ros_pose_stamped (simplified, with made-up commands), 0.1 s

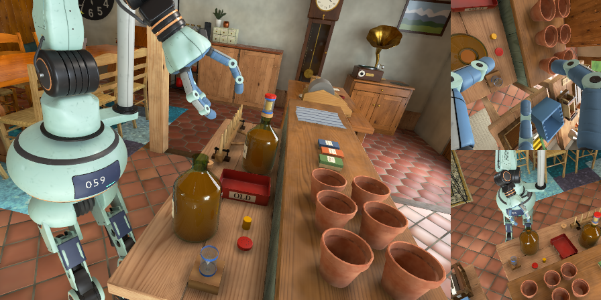R 419 92 1161, 49 39 -78, 87 -34 37, 82, tips 0 -55 147, 40 23 147, -40 23 147. Base. Camera 734 -329 1318, -49 74 -46, 79 60 11
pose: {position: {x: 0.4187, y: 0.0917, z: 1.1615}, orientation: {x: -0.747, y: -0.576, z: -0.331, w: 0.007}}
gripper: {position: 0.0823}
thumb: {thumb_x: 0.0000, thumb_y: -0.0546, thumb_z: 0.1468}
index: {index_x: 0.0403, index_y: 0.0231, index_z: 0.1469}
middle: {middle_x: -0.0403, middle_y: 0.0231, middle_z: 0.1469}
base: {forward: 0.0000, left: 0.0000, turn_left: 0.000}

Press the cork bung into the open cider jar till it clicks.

pose: {position: {x: 0.4235, y: 0.1313, z: 1.1517}, orientation: {x: -0.684, y: -0.663, z: -0.300, w: -0.052}}
gripper: {position: 0.0727}
thumb: {thumb_x: 0.0000, thumb_y: -0.0466, thumb_z: 0.1468}
index: {index_x: 0.0359, index_y: 0.0204, index_z: 0.1469}
middle: {middle_x: -0.0359, middle_y: 0.0204, middle_z: 0.1469}
base: {forward: 0.0000, left: 0.0001, turn_left: 0.000}
